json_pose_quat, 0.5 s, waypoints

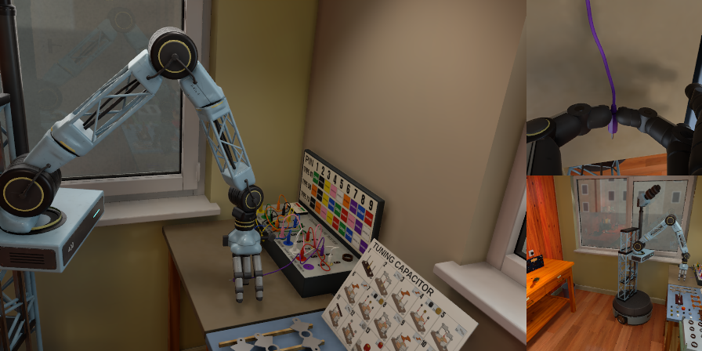R 626 122 809, 2 -10 -99, 25 -96 10, 4, tips 0 -15 157, 30 98 174, 0 12 160, -30 99 174. Base. Camera 609 -1118 1631, 4 93 -35, 100 -2 8
{"arm": {"position": [0.626, 0.122, 0.809], "rotation": [0.051, 0.991, 0.125, 0.005], "gripper": 0.004, "thumb": [0.000, -0.015, 0.157], "index": [0.030, 0.098, 0.174], "middle": [0.000, 0.012, 0.160], "ring": [-0.030, 0.099, 0.174]}, "base": [0.000, 0.000, 0.000]}

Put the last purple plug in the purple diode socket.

{"arm": {"position": [0.663, 0.132, 0.839], "rotation": [-0.039, 0.978, 0.159, 0.133], "gripper": 0.000, "thumb": [0.000, -0.006, 0.152], "middle": [0.000, -0.004, 0.150], "ring": [-0.030, 0.099, 0.175]}}
